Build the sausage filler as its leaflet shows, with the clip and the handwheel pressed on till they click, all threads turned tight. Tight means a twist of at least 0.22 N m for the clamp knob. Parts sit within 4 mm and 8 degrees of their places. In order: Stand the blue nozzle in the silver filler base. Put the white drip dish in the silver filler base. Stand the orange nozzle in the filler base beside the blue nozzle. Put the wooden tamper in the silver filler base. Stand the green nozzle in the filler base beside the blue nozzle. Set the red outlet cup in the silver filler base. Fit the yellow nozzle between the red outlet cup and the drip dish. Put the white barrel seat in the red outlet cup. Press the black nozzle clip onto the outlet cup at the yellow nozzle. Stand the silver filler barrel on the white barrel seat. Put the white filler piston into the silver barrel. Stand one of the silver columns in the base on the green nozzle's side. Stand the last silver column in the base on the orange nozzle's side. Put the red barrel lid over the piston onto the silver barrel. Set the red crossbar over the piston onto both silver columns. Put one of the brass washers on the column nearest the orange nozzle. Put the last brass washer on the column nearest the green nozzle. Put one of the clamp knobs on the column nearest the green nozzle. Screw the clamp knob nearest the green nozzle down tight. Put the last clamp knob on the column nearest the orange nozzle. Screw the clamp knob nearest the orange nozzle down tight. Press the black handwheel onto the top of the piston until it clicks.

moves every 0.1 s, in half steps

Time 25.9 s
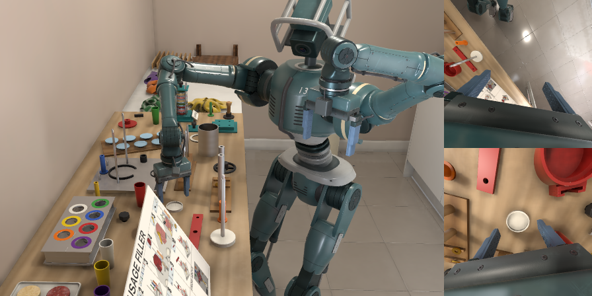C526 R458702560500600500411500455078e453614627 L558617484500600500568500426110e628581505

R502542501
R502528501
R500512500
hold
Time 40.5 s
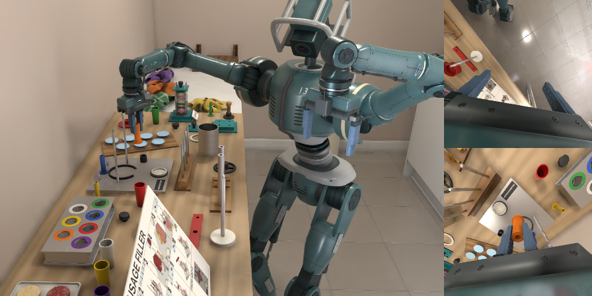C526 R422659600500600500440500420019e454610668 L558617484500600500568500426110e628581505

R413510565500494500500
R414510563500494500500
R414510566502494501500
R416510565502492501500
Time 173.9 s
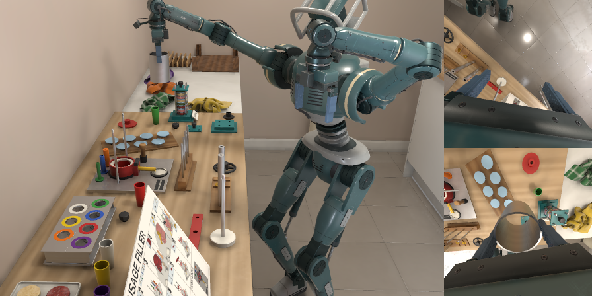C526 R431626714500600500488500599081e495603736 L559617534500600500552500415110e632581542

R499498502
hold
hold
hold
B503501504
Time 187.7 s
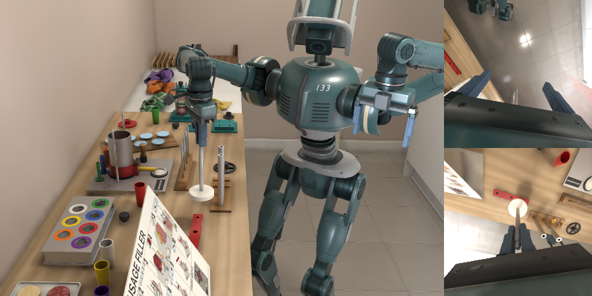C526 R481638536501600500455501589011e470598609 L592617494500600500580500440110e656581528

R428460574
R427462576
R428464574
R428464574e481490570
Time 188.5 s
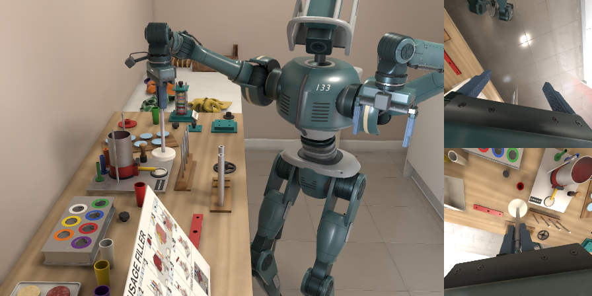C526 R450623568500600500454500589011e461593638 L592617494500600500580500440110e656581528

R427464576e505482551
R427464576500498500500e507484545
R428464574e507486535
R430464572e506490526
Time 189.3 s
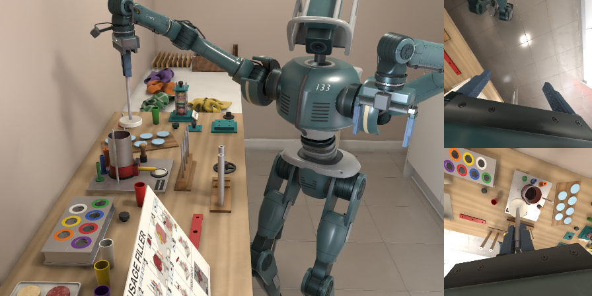C526 R419609601500600499453501588011e464588651 L592617494500600500580500440110e656581528

R451504551
R454526546
R458554544
R466568537
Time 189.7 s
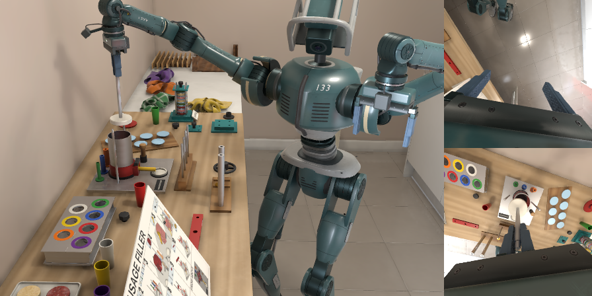C526 R409614611500600499453500588011e462591655 L592617494500600500580500440110e656581528

R480560520
R492542507
R500520500
hold
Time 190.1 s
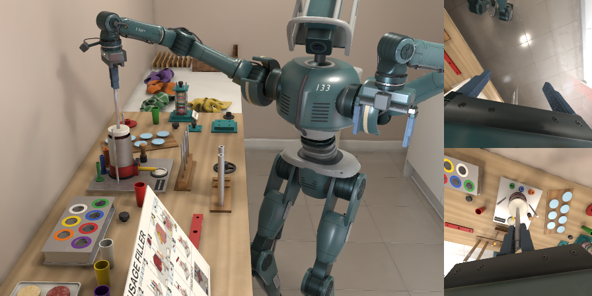C526 R406624614500600500453500588011e460596659 L592617494500600500580500440110e656581528

hold
hold
R501498498500498500500
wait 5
R500500500
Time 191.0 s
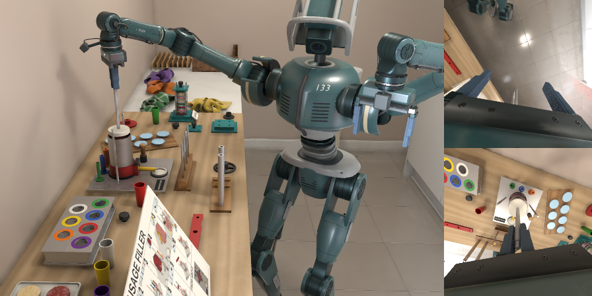C526 R406624614500600500453500588011e460596659 L592617494500600500580500440110e656581528

R499504502
R497508500500500497500
R497510500
R500508500
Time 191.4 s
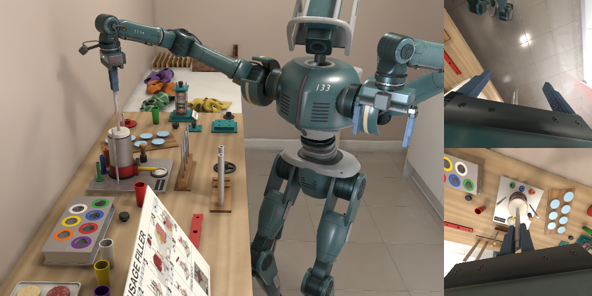C526 R406626614501600499453501588011e460596659 L592617494500600500580500440110e656581528

R500508500
R500508500
R500508500
R502504501
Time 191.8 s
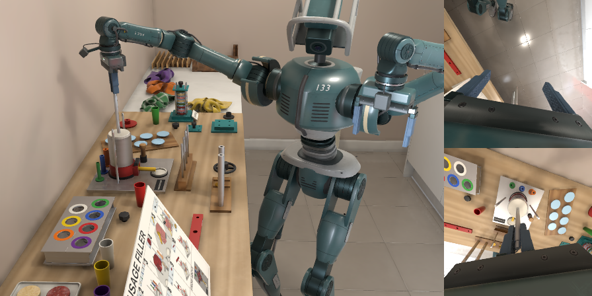C526 R406628614501600499453501588011e460597660 L592617494500600500580500440110e656581528

hold
hold
hold
R500512500
R500528500
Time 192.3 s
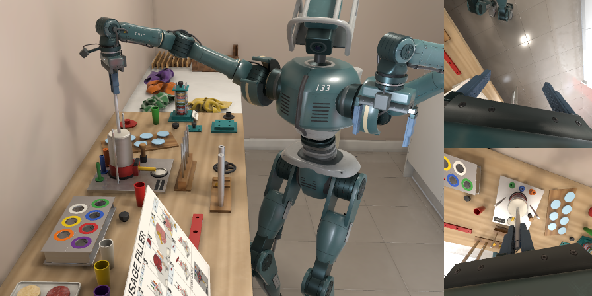C526 R406629614501600499453501588011e459598661 L592617494500600500580500440110e656581528

R500542500
R500550500
R500554500
R500554500
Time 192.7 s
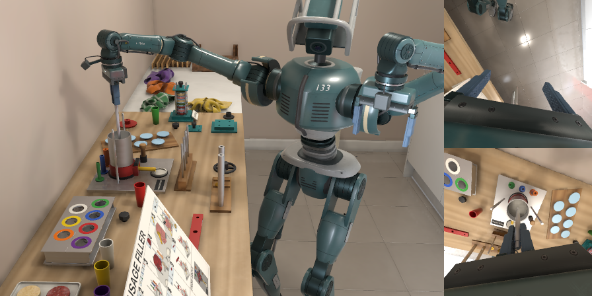C526 R406640614501600499453501588011e458603664 L592617494500600500580500440110e656581528

R502554501
R502550501
R500542500
R500534500
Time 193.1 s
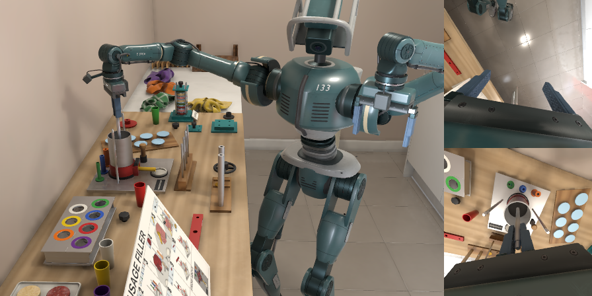C526 R406651614501600499453501588011e458608667 L592617494500600500580500440110e656581528

R500524500
R502516501
hold
R500500500
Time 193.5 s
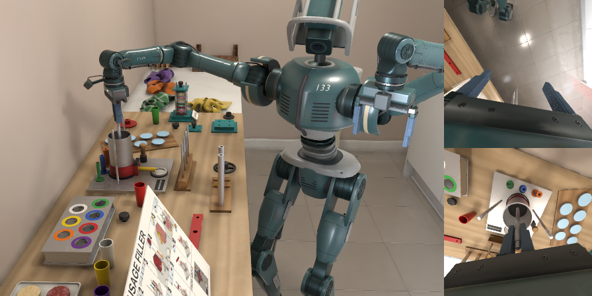C526 R406655614501600500453501588011e457609668 L592617494500600500580500440110e656581528

hold
hold
R500502500502500501513
hold
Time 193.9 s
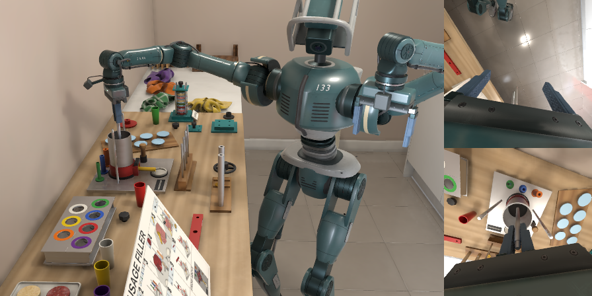C526 R406655614501600500453500588015e457609667 L592617494500600500580500440110e656581528

R500500500500500500500
hold
R500496500
R500482500
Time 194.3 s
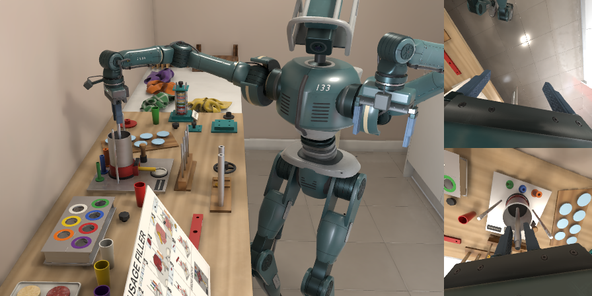C526 R406655614501600500453500588024e457609667 L592617494500600500580500440110e656581528

R500462500
R500434500
R502412497
R514416491500494500500
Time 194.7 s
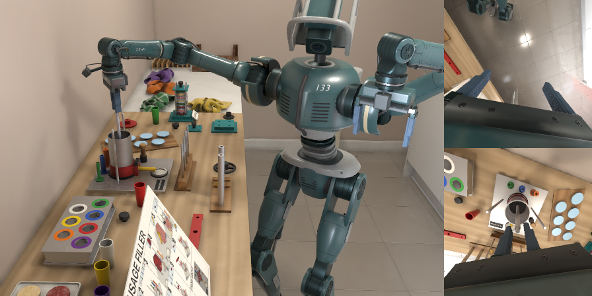C526 R406642614501600500453501588024e458605665 L592617494500600500580500440110e656581528

R530432482500488500503
R555464469500478500500
R576494457500470500500
R587512449500466500500
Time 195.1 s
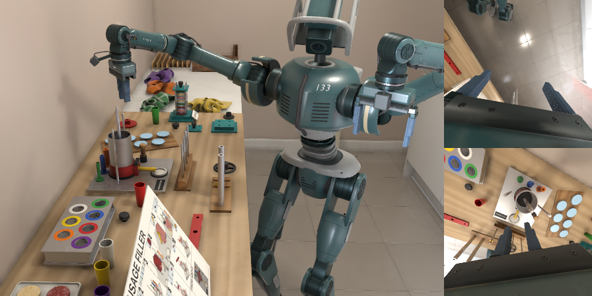C526 R417633607500600500440500580027e459602665 L592617494500600500580500440110e656581528

R591520447500462500505e501500506
R595522445501462498500e501494498
R595522445501462498500e500494490
R595522445498462499500e499492482
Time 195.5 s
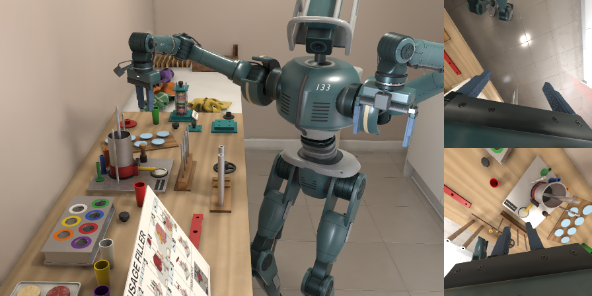C526 R437637596500600501420499560032e459601665 L592617494500600500580500440110e656581528

R595522445498462499504e499490474
R593520447500462497500e499486467
R595522445501462498503e501482458
R592522446500462500500e501482454
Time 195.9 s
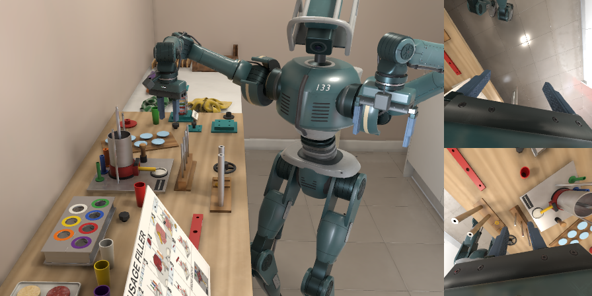C526 R457642584500600501406500535039e459598658 L592617494500600500580500440110e656581528

R593522444498462499500e503482448
R592522446498462499500e505482442
R592520446498462499505e508482434
R593520447498462499500e512482429
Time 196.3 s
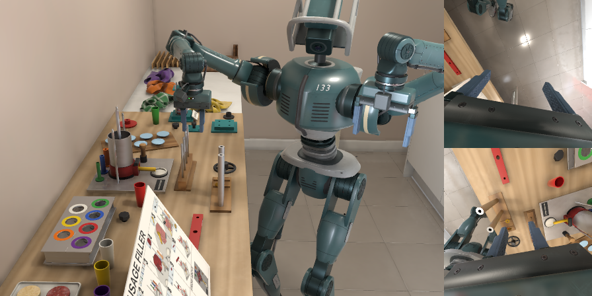C526 R477647572499600501400499507044e460594645 L592617494500600500580500440110e656581528

R591520447498464499500
R583522451498468499500
R568526461501474498500
R541528475501482498500
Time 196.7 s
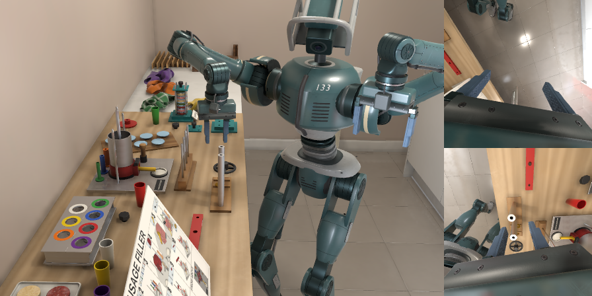C526 R495652562499600501401500483044e463592630 L592617494500600500580500440110e656581528

R515526489498492499500
R503520500
R500510500
R500504500
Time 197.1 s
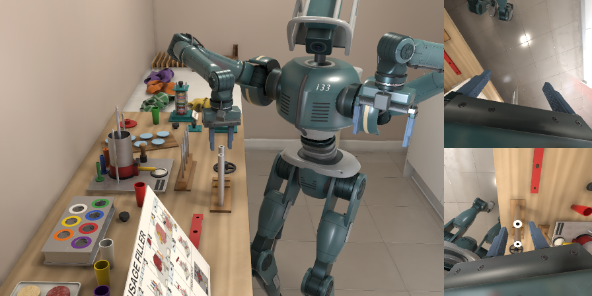C526 R497656561500600500402500480044e463593627 L592617494500600500580500440110e656581528

hold
hold
R500500500
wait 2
R500512500
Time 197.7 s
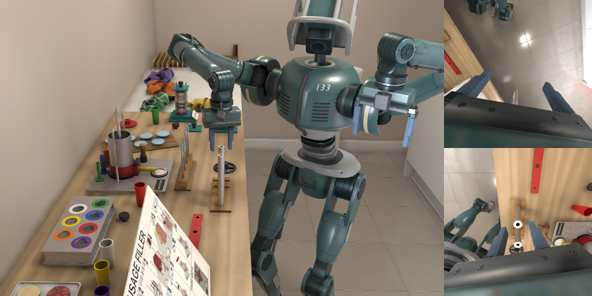C526 R497656561500600500402500480044e463593627 L592617494500600500580500440110e656581528

R500528503
R500544503e495512496
R502550501e496514492
R500550500e496516492
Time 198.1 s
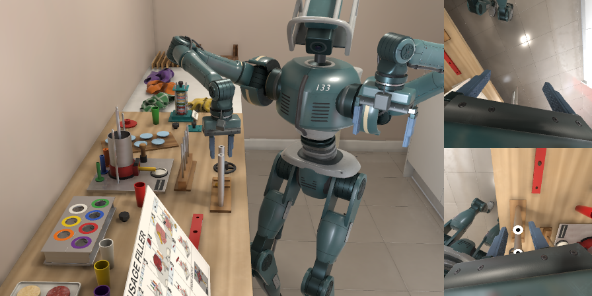C526 R497664561500600500402500480044e462596626 L592617494500600500580500440110e656581528

R500544500
R500532500
R502522501
R500510500
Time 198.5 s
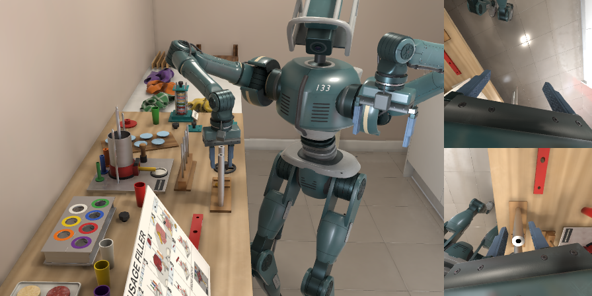C526 R497672561500600500402500480044e462599625 L592617494500600500580500440110e656581528

hold
R500500500
R500500500500500500460
R500500500500500500460
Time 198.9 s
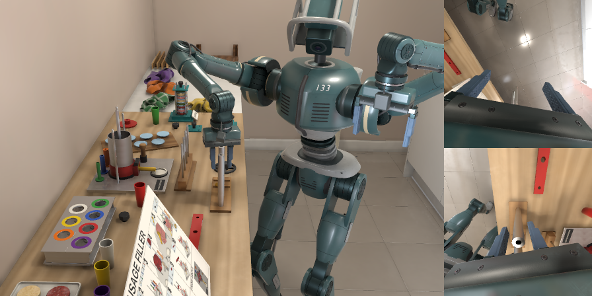C526 R497672561500600500402500480036e462599625 L592617494500600500580500440110e656581528

R500500500500500500460
hold
hold
hold
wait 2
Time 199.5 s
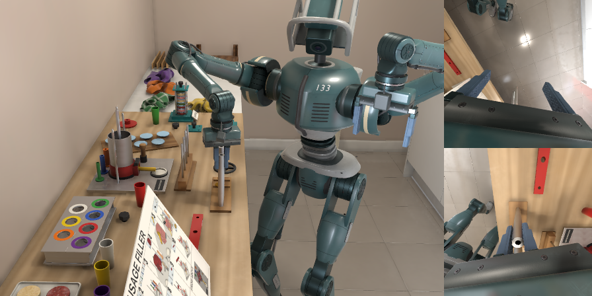C526 R497672561500600500402500480018e462599625 L592617494500600500580500440110e656581528

R500482500
R497460500
R492434501
R482418507
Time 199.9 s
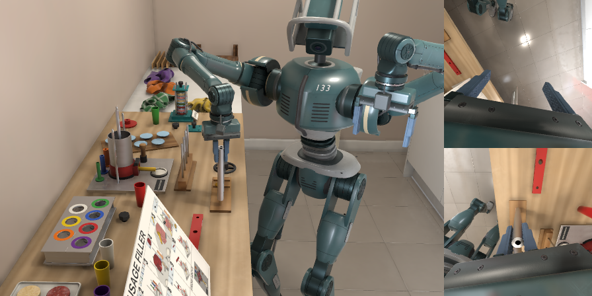C526 R496664561500600500402500480018e462597627 L592617494500600500580500440110e656581528

R458420516
R431430526500498500500e492488559
R415440532e490496562
R411444534e490502557
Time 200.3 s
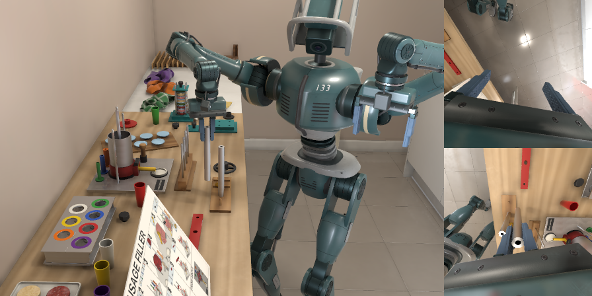C526 R483649566500600500402500479018e461594638 L592617494500600500580500440110e656581528

R408448534e491506553
R407450536e494506545
R407452536e496506539
R407454536500498500500e499504532
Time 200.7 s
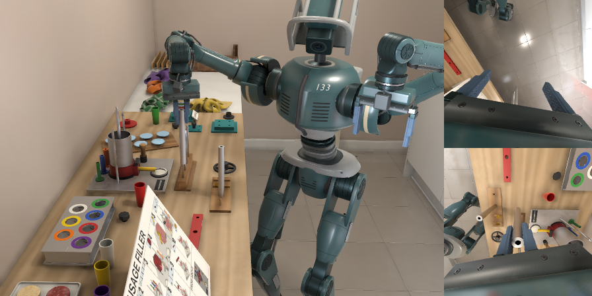C526 R463638574500600500402500479018e459595648 L592617494500600500580500440110e656581528

R405454535
R405452535
R405452535
R407452536
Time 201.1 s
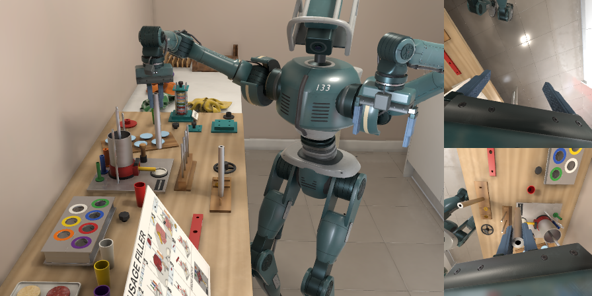C526 R443627582501600499403501478018e459596652 L592617494500600500580500440110e656581528

R407454536
R405454535502498501500
R404454534
R410456531
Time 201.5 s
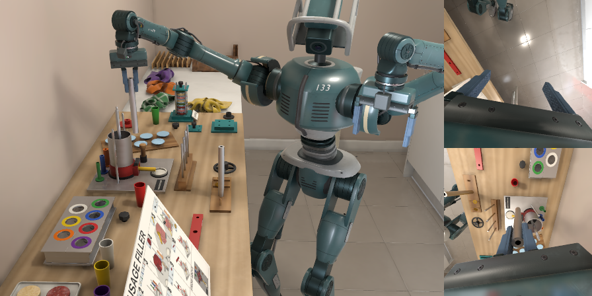C526 R423618590501600500403501477018e460594647 L592617494500600500580500440110e656581528

R420466528
R437480521
R462504512
R482522504
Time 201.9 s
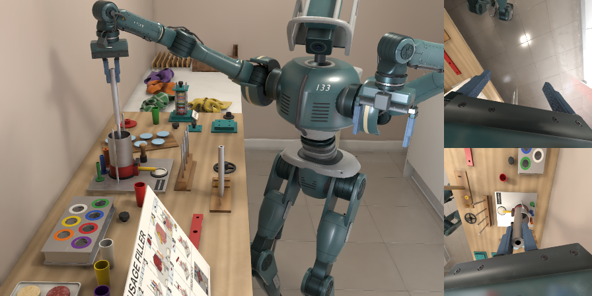C526 R410613595501600500403501477018e462592637 L592617494500600500580500440110e656581528

R494520501500498500500
hold
hold
hold
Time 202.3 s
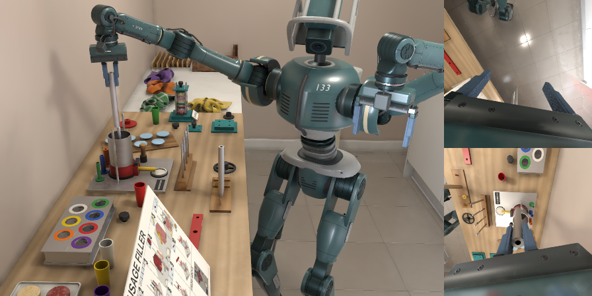C526 R409616595501600500403501476018e461593639 L592617494500600500580500440110e656581528

hold
R500500500
hold
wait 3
R497502500499502504500e504494515
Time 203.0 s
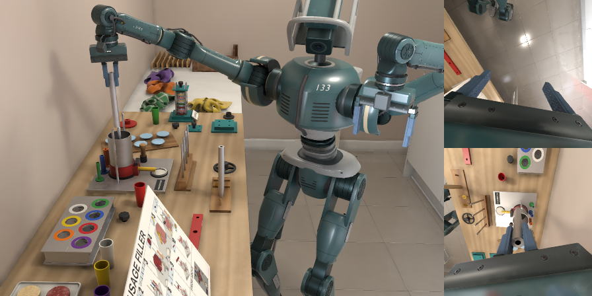C526 R409616595500600500403500476018e461593638 L592617494500600500580500440110e656581528

R496504502497500510500e498496530
R495506504497500510500
R495504504499500509500
R497502500
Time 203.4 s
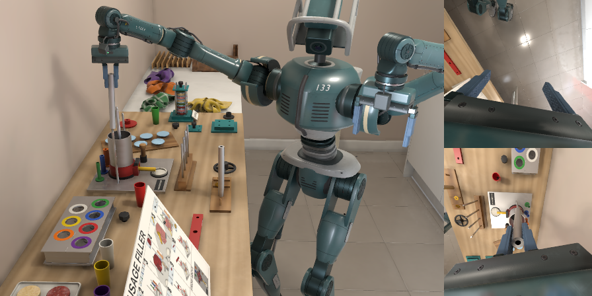C526 R408617596493600499403493476018e461593644 L592617494500600500580500440110e656581528

R498500499499500502500
R500500500
hold
hold
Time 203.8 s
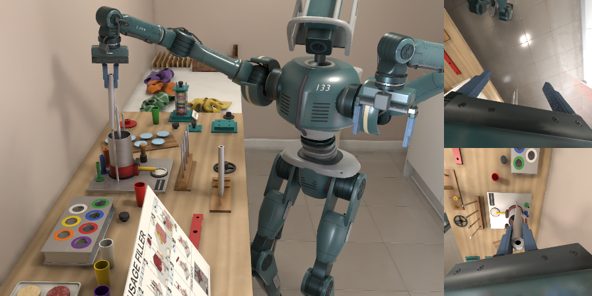C526 R408618596493600498403493477018e461593645 L592617494500600500580500440110e656581528

R500504500
R502508501502500501500
R502510501
R500510500
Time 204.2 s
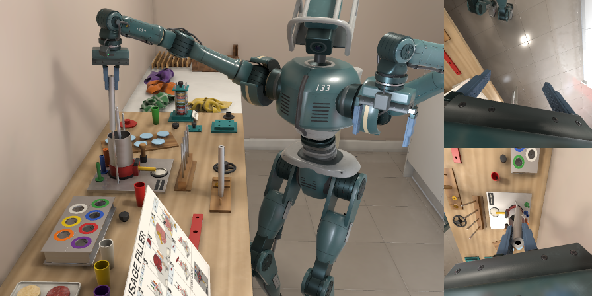C526 R408619596492600499403492476018e460594646 L592617494500600500580500440110e656581528

R503510500
R504510501
R504508501
R503506502
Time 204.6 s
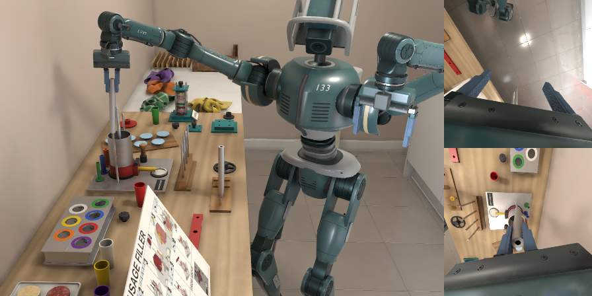C526 R408621596491600499403491477018e460595648 L592617494500600500580500440110e656581528

R502504501
R500502500
R496500499
R492498497
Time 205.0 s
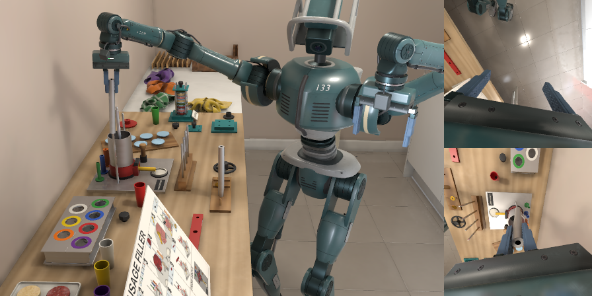C526 R407622596493600499403493476018e460595647 L592617494500600500580500440110e656581528

R491500496
R490500497499500502500
hold
hold
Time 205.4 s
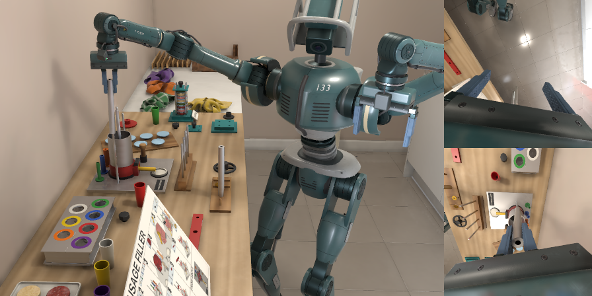C526 R407622596495600499403495476018e460595645 L592617494500600500580500440110e656581528

R497502498
R497506498499500504500
R498508499499500502500
R497508500500500500500
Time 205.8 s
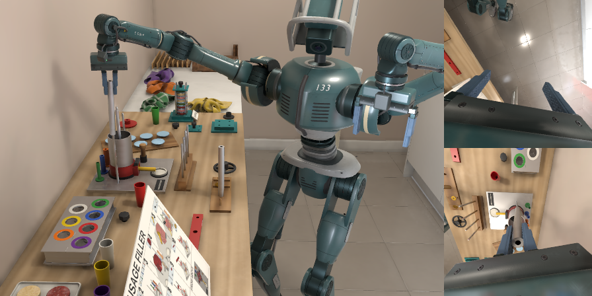C526 R407623596495600499403495476018e459596645 L592617494500600500580500440110e656581528

R498508499501500498500
R498508499500500497500
hold
hold
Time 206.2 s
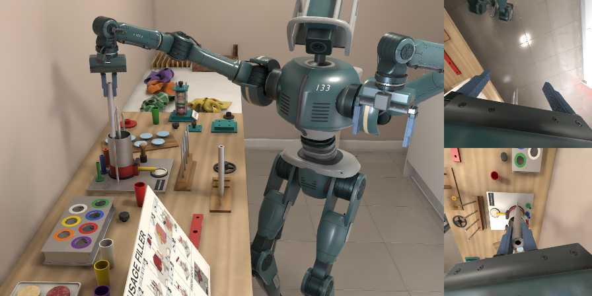C526 R406625595496600499403496476018e459596645 L592617494500600500580500440110e656581528

hold
R497510498501500496500
R494524498501500491500
R495544496
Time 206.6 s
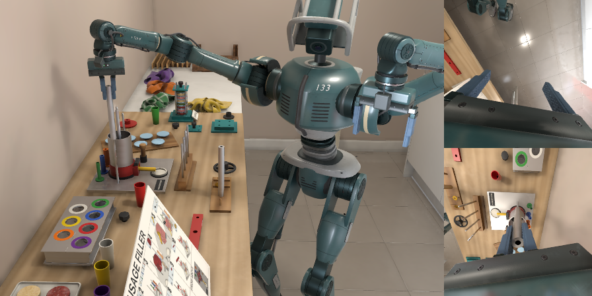C526 R405628595499600500403499476018e459597643 L592617494500600500580500440110e656581528

R500562497
R503578500
R502586501
R502590501
